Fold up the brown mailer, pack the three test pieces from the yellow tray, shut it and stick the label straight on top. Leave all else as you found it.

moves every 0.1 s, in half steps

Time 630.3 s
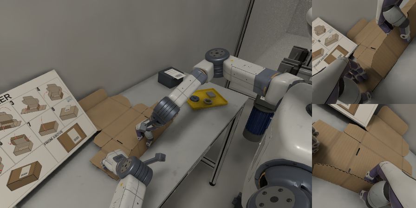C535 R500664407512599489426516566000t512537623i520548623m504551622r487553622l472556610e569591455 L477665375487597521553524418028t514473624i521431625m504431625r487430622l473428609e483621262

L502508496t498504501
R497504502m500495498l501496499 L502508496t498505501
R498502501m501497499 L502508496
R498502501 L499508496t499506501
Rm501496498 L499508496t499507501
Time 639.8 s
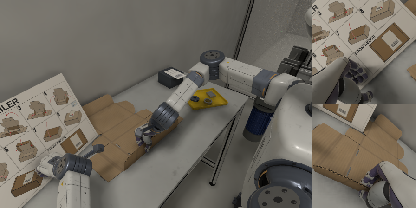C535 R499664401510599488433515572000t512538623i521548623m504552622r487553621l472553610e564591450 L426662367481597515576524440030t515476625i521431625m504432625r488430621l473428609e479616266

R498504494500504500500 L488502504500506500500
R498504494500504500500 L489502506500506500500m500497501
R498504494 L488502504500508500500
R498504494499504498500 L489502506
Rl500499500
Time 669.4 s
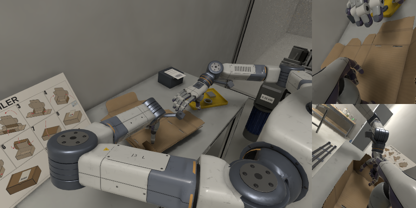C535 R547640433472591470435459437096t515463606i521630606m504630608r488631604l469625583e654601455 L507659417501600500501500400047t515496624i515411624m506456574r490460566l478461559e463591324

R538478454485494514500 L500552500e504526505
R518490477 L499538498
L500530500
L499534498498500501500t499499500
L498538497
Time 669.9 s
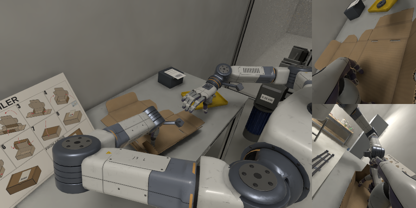C535 R552636426467587464439451438096t515463606i521630606m504630608r488631604l469625583e660601453 L507666417500600500501500400049t514498623i514411624m506456574r490460566l478461559e463595326

Lt499497500
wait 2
Lt499496500i501499501
Li502499501
hold
R493504508
R493504510 Lt499495499
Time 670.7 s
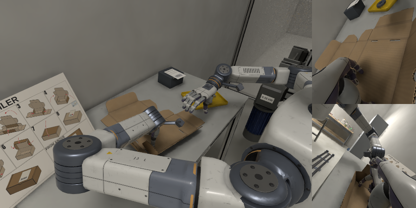C535 R552636426467587464439451438096t515463606i521630606m504630608r488631604l469625583e660601453 L508666417500600500501500400048t514497623i514411624m506456574r490460566l478461559e464595326

R493504510
Li502499501
Li502500501
Lt498495500
Lt497495500
Rt500501501i499498502m500497501 Li502501501
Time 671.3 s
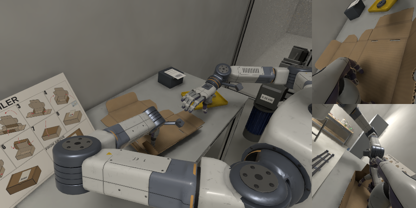C535 R552636427467587464439451438096t515463606i521630606m504630608r488631604l469625583e659601453 L507666417500600500501500400048t514496623i515410624m506456574r490460566l478461559e463595326

Rt500507506i497492508m500480507r499487506l500497504
Rt503514512i495484514m500438499r499448509l502471520
Rt501519514i495483513m502424477r501417482l507432514
Rt500518511i497483510m503441461r503429457l509421481
Rt500512506m502474470r503464459l507447459 Lt498494500
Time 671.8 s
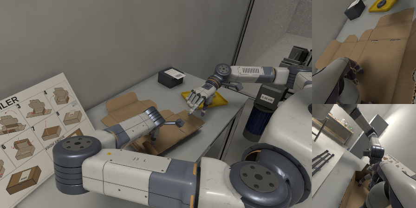C535 R552636427467587464439451438079t516484622i516609622m506547584r489543580l477545586e659601453 L507666417500600501502501400048t514497623i515410624m506456574r490460566l478461559e463595326

Rt499506502r501492477 Li503501500
Rm500498494l501498487
Rt499500500r500500496
Rl500500498 Li502501500
L499538498500502500500
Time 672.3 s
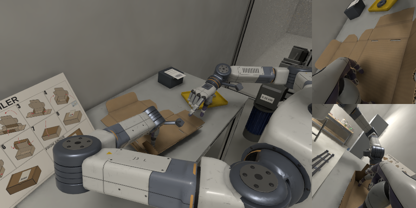C535 R552636427467587464439451438072t515487623i516604624m506544574r490540567l479539562e659601453 L507666417500600500502500400048t514497623i515410624m506456574r490460566l478461559e464595326

Rt500502501i500498501l500500497 Lt498493500
R498506504t500512501i500488501
R501510502498500501500 Li502501501
R504514499497498502500t500513501i500488496 Lt498492500
R506514501497498502500i499489488
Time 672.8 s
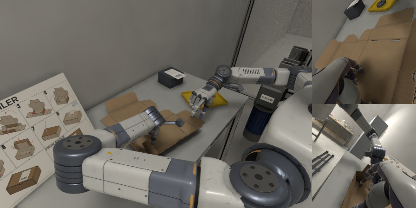C535 R553638426466586463440450438049t515502625i516588623m506544574r490540566l479539560e660602453 L508666417500600500502500400048t514497623i515410624m506456574r490460566l478461559e464595326

R506514501497498502500t500504498i500487483
R506514501t500506493i501491487
R506514501497498502500t500510485i501497493
R506514501t500510484i500499499 Li502502501
R504514499497498502500t500507492i500499499 Lt499491500
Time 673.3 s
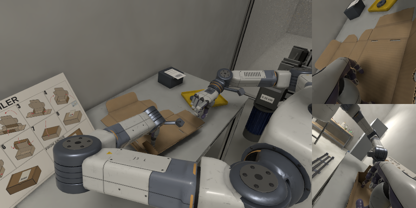C535 R555640425465585461442447438031t516515610i516577608m506544574r490540566l479539560e662603452 L508666417500600500502500400048t514497623i515411624m506456574r490460566l478461559e464595326

R504512499t500505504i501492498m500500498r500500498l500501498
R504514499497498502500t500499501i500500499m500500501r500500499l500500499
R506514501t499501498i500499500m500500501
R506514501497498502500t500500494i499504501r500500501 Lt499490500
R506512501
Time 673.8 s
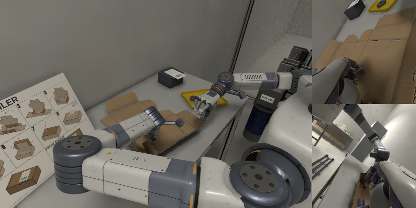C535 R557643423463583459444445438027t516517608i516575607m506544574r490540566l478539559e664604451 L508666417500600500501500400048t514497623i515411624m506456574r490460566l478461559e464595326

R504514502497498502500
R503514500
R504514499497498502500t500500499
R504514499 Lt499489500
R506528498
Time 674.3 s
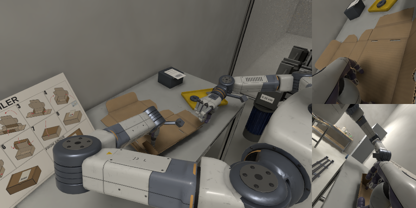C535 R559645422462582457446443438028t516517607i516576607m506544574r490540566l478539559e666605450 L508666417500600500501500400048t514497623i515411624m506456574r490460566l478461559e464595326

R505546494497498500500 Li501502501
R500558497
R492556506 L496538498
R480540523e478514507
R468518537 Lt499489500
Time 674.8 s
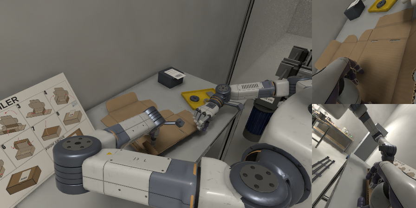C535 R558656423463582456447442438028t516517606i516576607m506544574r490540566l478539559e663610449 L508666417500600500501500400048t514497623i515410624m506456574r490460566l478461559e463595326

R459500549500504500500
R456496551500506500500 Lt499488500
R453496548500508500500 Li502502500
R451498542499510498500
R445498529500512500500t500499500
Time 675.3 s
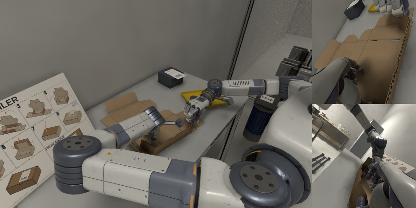C535 R548655433460582458443442442028t516517606i516576607m506544574r490540566l478539559e655612452 L508666417500600500501500400048t514496623i515410624m506456574r490460566l478461559e463595326

R440498517502514499500
R443498498502512499500e474514502 Lt500488500i502503501
R450496480500510500500t499500500
R461498465
R472498453
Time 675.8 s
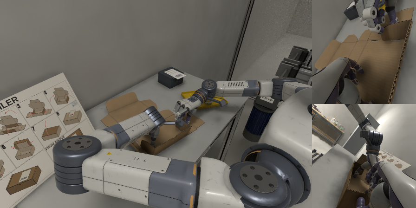C535 R536653428457582462438443446029t516516607i516576607m506544574r490540566l478539559e649615452 L507666417500600500501500400048t514496623i515410624m506456574r490460566l478461559e463595326

R483504448t499501500
R493510448
R498512461
Li502504501
R497504500
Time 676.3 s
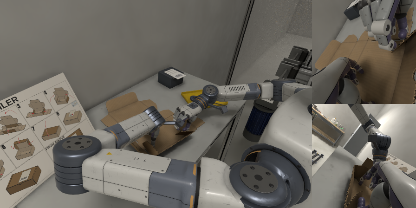C535 R535654418457582462439443446028t515517607i516576607m506544574r490540566l478539559e648617452 L507666417500600500501500400048t514496623i515410624m506456574r490460566l478461559e463595326

Rt501500500
hold
hold
Li501504500
R496506505
hold
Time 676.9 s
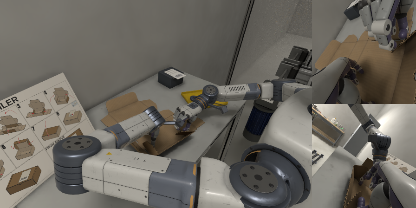C535 R535654418457582462439443446028t515517607i516576607m506544574r490540566l478539559e648617452 L507666417500600500501500400048t514497623i515410624m506456574r490460566l478461559e463595326

Rt501499499
hold
hold
Rt501499500
R492492513500500497500
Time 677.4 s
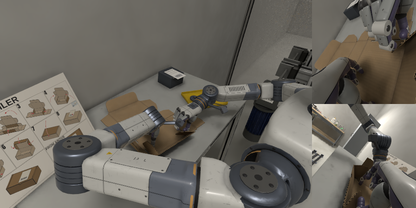C535 R535654418457582462439443446028t516517606i516576607m506544574r490540566l478539559e648617452 L507666417500600500501500400048t514497623i515410624m506456574r490460566l478461559e463595326

R482468529506500491500e483462518
R477454552512500486500e474446525 Li501505501
R481464577516500481500t499500500e468444524
R489488598516502478500e470456517
R495508619519502476500e468462514 Li502505501
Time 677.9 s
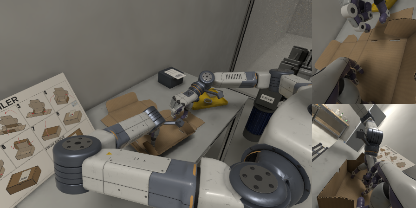C535 R533647432467590471432456441029t516517607i516576607m506544574r490540566l478539559e643606457 L508666417500600500501500400048t514496623i515410624m506456574r490460566l478461559e463595326

R498522624521500474500e461470512
R497532622522500476500e453476511
R492544606519500478500
R486562588515500484500
R483574573510500487500
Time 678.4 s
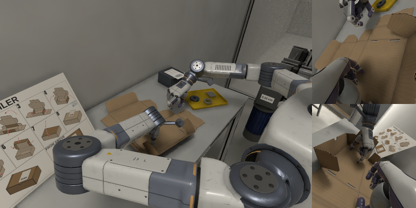C535 R533655459484598486426479436029t516517607i516576607m506544574r490540566l478539559e631603458 L507666417500600500501500400048t514497623i515410624m506456574r490460566l478461559e463595326

R481578562507500490500 Li501505501
R485570549507500492500
R490556527
R493540510
R489520498502500499500 Li501505500
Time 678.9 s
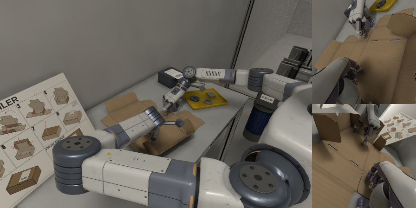C535 R531670468489599490425485435029t516517607i516576607m506544574r490540566l478539559e621608457 L508666417500600500501500400048t514497623i515411624m506456574r490460566l478461559e463595326

R486512495e493496500
R483512490e490496500 Li502506500
R485506494497500502500
R489496496490500510500
R493486500485500514500
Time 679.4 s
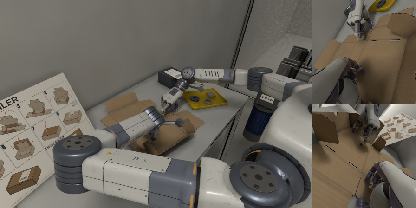C535 R529669467487599489426484435029t516516607i516576607m506544574r490540566l478539559e621608457 L507666417500600500501500400048t514497623i515410624m506456574r490460566l478461559e464595326

R493478500483500518500
R492476499483500518500t500502499
R492476499483500518500
R489478496483498518500t500503499
R488478494482498519500
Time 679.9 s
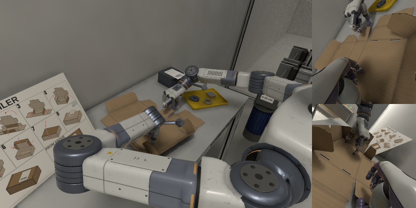C535 R528663466473594477429465439030t516515607i516576607m506544574r490540566l478539559e623611456 L508666417500600500501500400048t514497624i515411624m506456574r490460566l478461559e463595326

R483478490485500516500
R475478484488500511500t499503499
R466480475 Li502505501
R459488469494498502500e483496500
R452500463e479498498
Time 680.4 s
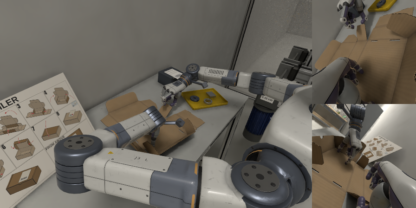C535 R524654463465589471433455442026t516519606i516576607m506544574r490540566l478539559e623611456 L508666417500600500501500400048t514497623i515411624m506456574r490460566l478461559e464595326

R451514462 Lt500487500
R452524463499498498500t500497501 Li502506501
R455530467500498497500t501493502
R457520473502500496500t501494501
R464518475506500491500
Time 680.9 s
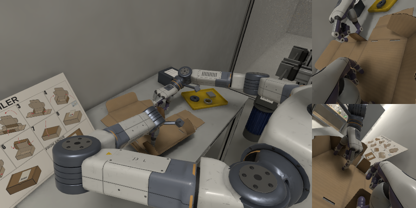C535 R514656454467590471432456441028t516517606i516576607m506544574r490540566l478539559e617612455 L507666417500600500501500400048t514497624i515411624m506456574r490460566l478461559e463595326

R468526477510500487500
R469534479512500486500t500498500
R471540482514500485500t500499500e468486497
R475542486514500485500e468486497
R481536492510500487500
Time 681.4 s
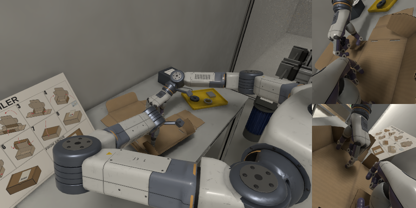C535 R508664449478596481428471437030t516515607i516576607m506544574r490540566l478539559e609610454 L508666417500600500501500400048t514497623i515411624m506456574r490460566l478461559e463595326

R488524497
hold
R496506505t500501499
hold
hold
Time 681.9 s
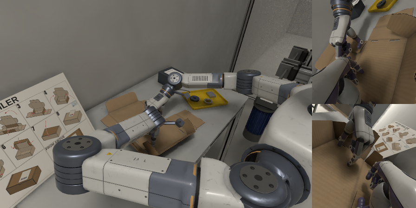C535 R507666448481597483427475436029t516517607i516576607m506544574r490540566l478539559e607610453 L508666417500600500501500400048t514497623i515411624m506456574r490460566l478461559e463595326

hold
R504476512
R513446520500500497500 Li501505501
R527428532
R543436540e544458519 Li500505500
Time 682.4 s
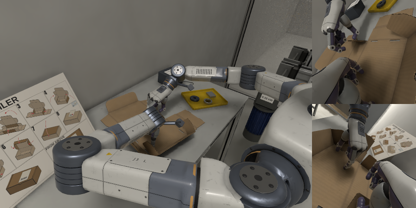C535 R511655451482597484427476436028t516517607i516576607m506544574r490540566l478539559e611605456 L508666417500600501501501400048t514497623i515411624m506456574r490460566l478461559e463595326

R567460545500500497500e564466519
R588484544504500495500e582476516 Li501505500
R604504542505500494500e591486511
R609512541504500492500e592486506
R601530531504500492500e584498499
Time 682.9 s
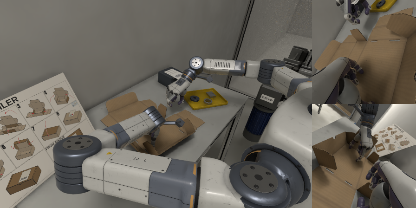C535 R536652461486598488426481436028t516517607i516576607m506544574r490540566l478539559e631599459 L508666417500600500501500400048t514497623i515411624m506456574r490460566l478461559e463595326

R590544522502500493500e575508493
R581554514502500496500e568510491
R577558512502500496500
R568556511
R557554509502498496500
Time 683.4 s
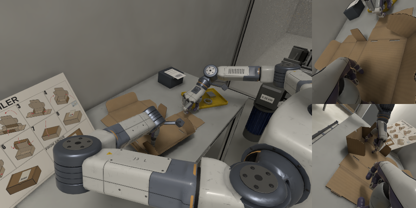C535 R556664463488599490425485435028t516517607i516576607m506544574r490540566l478539559e648601457 L508666417500600500501500400048t514497623i515411624m506456574r490460566l478461559e463595326

R533548507
R508542504
R493528500
R485512496
R484510492
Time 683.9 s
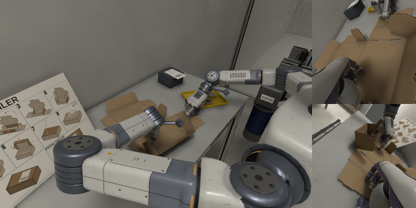C535 R558670463489599492426486435028t516517606i516576607m506544574r490540566l478539559e650604456 L508666417500600500501500400048t514497623i515411624m506456574r490460566l478461559e464595326

R482508493496500501500t500499500
R488498497492500506500
R493488500487500512500
R494478502483500518500
R494474502482500519500
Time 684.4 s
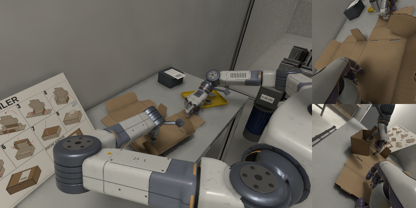C535 R556666461481597483427474436030t516516607i516576607m506544574r490540566l478539559e651605455 L508666417500600500501500400048t514497623i515411624m506456574r490460566l478461559e463595326

R491474502482500519500t500501500e509506496
R489476498482500519500e503508498 Li502505501
R486476495483500518500t500502499e505508496
R483476490485500516500e503506498
R474476485488500511500t500503499e497504500
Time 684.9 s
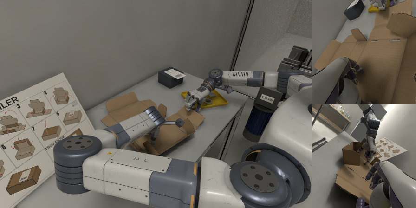C535 R555659460466590471432456441030t516516607i516576607m506544574r490540566l478539559e653607454 L508666417500600500501500400048t514497623i515411624m506456574r490460566l478461559e463595326

R466476478
R457472470
R452470463t499502499
R448464461498498501500
R447454463
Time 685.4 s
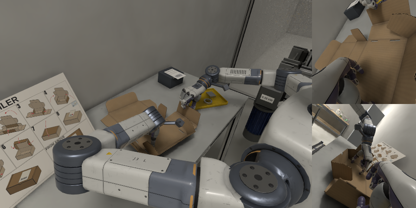C535 R545649451465589470433454441027t516518606i516576607m506544574r490540566l478539559e650606455 L508666417500600500501500400048t514497624i515411624m506456574r490460566l478461559e463595326

R441456459500500497500e473480510
R434462452504500495500t499500500e458476514
R430478447507500490500t499499500e452476513
R429490446509500488500e441482512
R431504449509500488500e437482510
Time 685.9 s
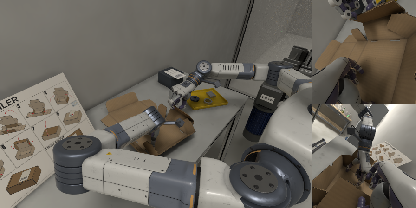C535 R530642438471592474431462439028t515518606i516576607m506544574r490540566l478539559e640600458 L508666417500600500501500400048t514497623i515411624m506456574r490460566l478461559e463595326

R438512454508500491500t500499500
R460512473 Li501504501
Rt501499500
hold
R498506507499500498500
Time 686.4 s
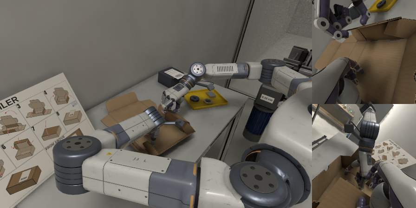C535 R524643433474594477429466438028t516517606i516576607m506544574r490540566l478539559e632599459 L508666417500600500501500400048t514497623i515411624m506456574r490460566l478461559e463595326

R496506505
Rt501499500
hold
R501486512497502502500t501505500i501495500
R510452523493502508500 Li501504500
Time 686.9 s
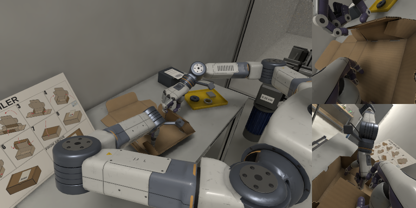C535 R525641434473594477429465439025t516519607i517574607m506544574r490540566l478539559e632598459 L508666417500600500501500400048t514497623i515411624m506456574r490460566l478461559e463595326

R511432534490502510500i500495500
R504436545492502509500t500503500i500497500e514482502
R479470558498502501500 L496538498
R449510576507502492500
R426542588511500484500t500499500
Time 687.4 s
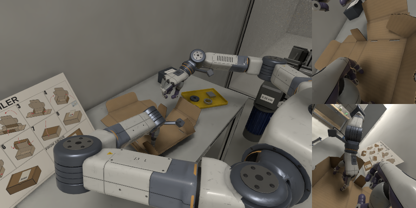C535 R521632446472593476429463440019t517523607i517570607m506544574r490540566l478539559e631596460 L508666417500600500501500400048t514496623i515411624m506456574r490460566l478461559e463595326

R419552591512500483500t500502499i500496499m500500499r500500499e381496492
R425558587512500483500t500501500i500499500m501500500r500500501
R438568574510500487500t500503499i500496499m500500499r500500499
R452584556507500492500t501500501i500502501m500500501r500500501
R464596542
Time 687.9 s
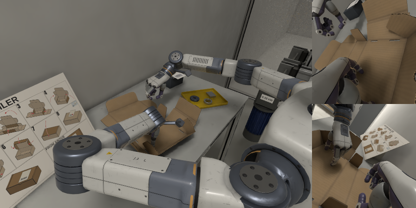C535 R506648464481597483426475437016t517525606i517568607m506544574r490540566l478539559e604599455 L508666417500600500501500400048t514497623i515411624m506456574r490460566l478461559e464595326

R475596529
R486590515
R498562501507502502500e507520500
R513520488513504508500
R524484479521508514500
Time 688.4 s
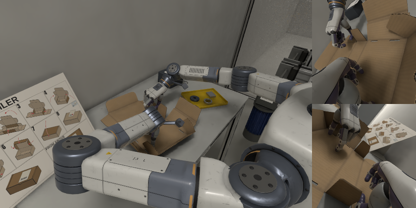C535 R506661464478597490426477437018t517524607i517570608m506544575r490540566l478539559e601606452 L508666417500600500501500400048t514497623i515411624m506456574r490460566l478461559e464595326

R527468472526508518500
R527468467527508520500t501500499
R530474460528508521500 Li501504501
R533480457528508521500
R536490455528508521500t504500500e576458511
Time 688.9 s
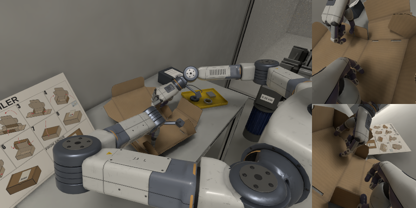C535 R513653456461591516425479437017t514525606i517570608m506544575r490540566l478539559e625600459 L508666417500600500500500400048t513497623i516411624m506456574r490460566l478461559e463595326

R534502459526508518500t505500500e560454507
R529512463519506516500
R524520469517506512500t506499501e536480501
R522522473513504510500t507499501e529498498 Li499504501
R518526477504502505500e519506498
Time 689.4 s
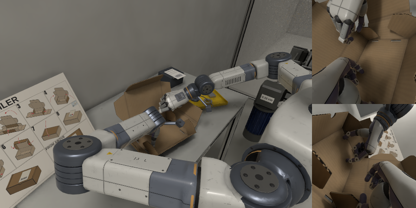C535 R520652448451581533425481436017t516525606i517570608m506544575r490540566l478539559e636592460 L508666417500600501500501400047t513496623i516411625m506456574r490460566l478461559e464595326

R512528486494500499500t507498501e512510499
R505526496e504508499
Re502510499
Rt504498502 Li499504500
Rt503498502
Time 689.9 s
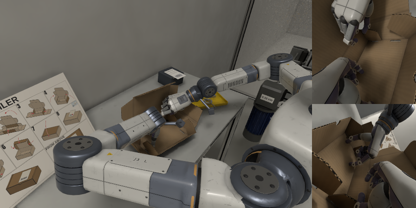C535 R522654445452582531425480437017t519525606i517570608m506544575r490540566l478539559e638593459 L508666417500600501500501400047t512496623i515411625m506456574r490460566l478461559e463595326

Rt502498502
L490536500t503491499i500505497
Rt501498502 L494520502t503491493i501512483
L496496505497500500500t503488485
Rt500497502 L500458507500506500500t502490484i501508488e496466498
L498416501503514500500t501493490i501508497e492440486
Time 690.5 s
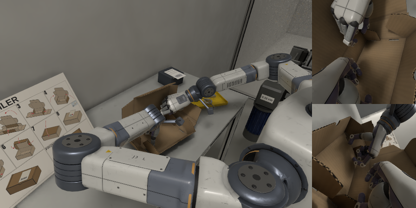C535 R521654446452582531425480437017t518525606i517570608m506544575r490540566l478539559e638593459 L508663417500600498499498400029t516484610i516424608m506456574r490460566l478461559e463593327

Rt501497502 L499398488503522500500t501492496i501505500
L500402483503528498500t501494499i501504500
L500434477506536495500i500502500
L504470472511546492500
L507496467513552490500
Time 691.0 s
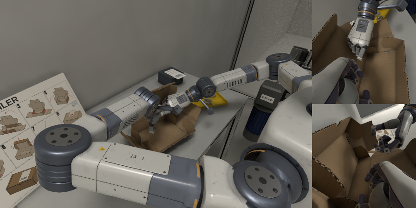C535 R521654446452582531425480437018t516524607i517570608m506544575r490540566l478539559e638593459 L509644412502600503472504404018t517477607i517430608m506456574r490460566l478461559e461582317

L506502465514552489500t500500499i501503499
L507502467514552489500t501491497i502510496m500500498r500499498l501500498
Rt503499501 L506502468514552489500t500500499i500501500m500501500r500499500l501500500
L505504471516550491500t500501501i499496501m500500501r500500501
L504510472516546491500l500500501
